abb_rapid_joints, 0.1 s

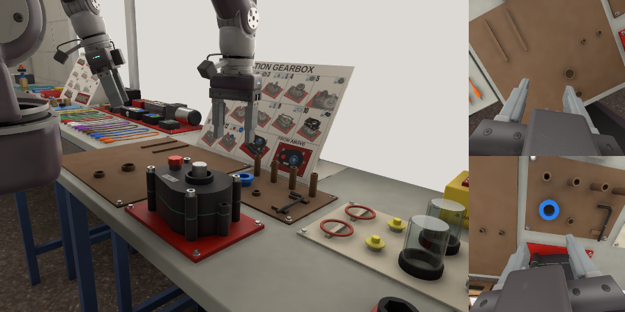R joints -9 28 22 90 0 41 -11, 473 -125 1006, -2 -1 -100, 35 -94 0, 60. L joints 9 -7 38 118 35 22 -77, 375 192 1047, 25 -17 -95, -59 -80 -1, 57. Torso joints 777. Base. Camera 13 -607 1168, 66 69 -30, 73 -69 3
T_ROB_R: MoveAbsJ [-8.9,28.2,22.0,89.6,-0.2,41.0,-11.2], vmax, fine, tool0;
T_ROB_R: g_MoveTo 60.3;
T_ROB_L: MoveAbsJ [9.1,-7.0,38.3,117.8,34.7,21.6,-77.0], vmax, fine, tool0;
T_ROB_L: g_MoveTo 56.7;
Set_torso [776.8];
Set_base [0.0,0.0,0.0];

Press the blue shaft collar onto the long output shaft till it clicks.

T_ROB_R: MoveAbsJ [-8.4,35.6,21.4,83.0,0.0,39.9,0.5], vmax, fine, tool0;
T_ROB_L: MoveAbsJ [9.2,-7.0,38.3,117.9,34.7,21.7,-77.1], vmax, fine, tool0;
Set_base [0.1,0.1,0.0];
